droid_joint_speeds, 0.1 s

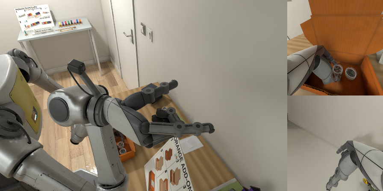R joints 41 49 12 137 -11 -105 121, 514 -506 691, 99 -10 12, -10 -100 -1, 74, tips 9 -10 133, 16 112 134, 6 47 81, -11 43 71. L joints 22 17 -81 110 -24 -88 130, 443 -70 24, 26 -47 -84, -87 -49 0, 20, tips 14 -24 134, 17 -71 135, 7 -49 67, -11 -46 60. Torso joints 850. Base. Camera 364 -690 908, 27 70 -66, 92 -39 -4

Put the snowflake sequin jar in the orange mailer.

[0.00, 0.00, 0.00, 0.00, 0.00, 0.00, 0.00, 0.29, 0.000, 0.000, 0.000, 0.000, 0.000, 0.000, 0.000, 0.000, 0.000, 0.000, 0.000, 0.000, 0.00, 0.00, 0.00, 0.00, 0.00, 0.00, 0.00, 0.95, -0.005, 0.050, 0.010, -0.011, -0.058, 0.012, 0.000, 0.000, 0.000, 0.000, 0.000, 0.000, 0.000, 0.000, 0.000, 0.00]
